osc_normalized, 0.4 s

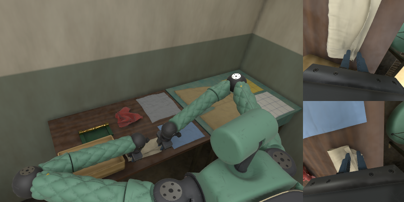R 555 50 19, 25 3 -97, -96 -15 -25, 20. L 526 245 17, 24 4 -97, -96 -14 -25, 20. Camera -224 486 1073, 72 -32 -62, -35 -93 7

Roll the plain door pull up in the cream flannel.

[-0.012, -0.003, 0.004, 0.000, 0.000, 0.000, 0.63, -0.013, 0.001, 0.007, 0.000, 0.000, 0.000, 0.64]
